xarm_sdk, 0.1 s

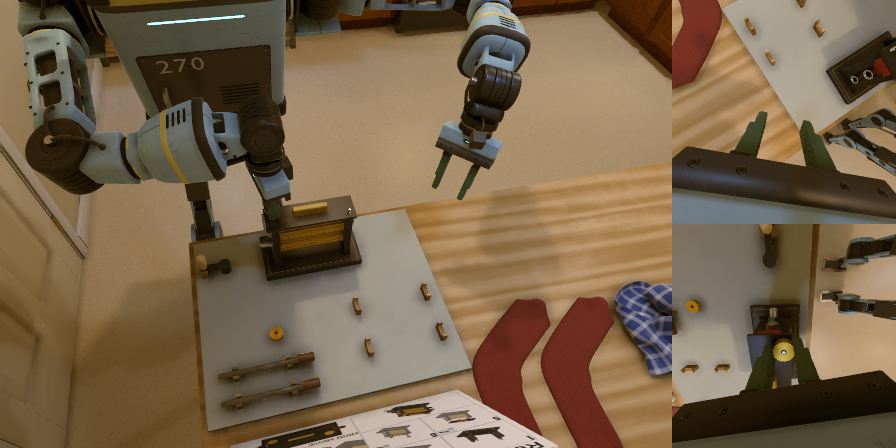R 403 77 164, 0 1 -100, -98 -21 0, 24. L 437 435 180, 30 -30 -91, -71 -71 0, 44. Base. Camera 971 38 872, -57 17 -80, 24 97 4
right.set_servo_cartesian([403.1, 77.1, 164.3, -179.9, 0.4, -78.0])
right.set_gripper_position(187)
left.set_servo_cartesian([437.0, 435.2, 179.7, 179.7, -24.9, -44.7])
left.set_gripper_position(340)
base.move(0.0, 0.0, 0.0)

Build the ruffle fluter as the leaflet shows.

right.set_servo_cartesian([403.5, 77.7, 165.5, -179.9, 0.4, -78.0])
right.set_gripper_position(272)
left.set_servo_cartesian([437.1, 435.4, 179.5, 179.7, -24.9, -44.7])
base.move(0.0, 0.2, 0.0)
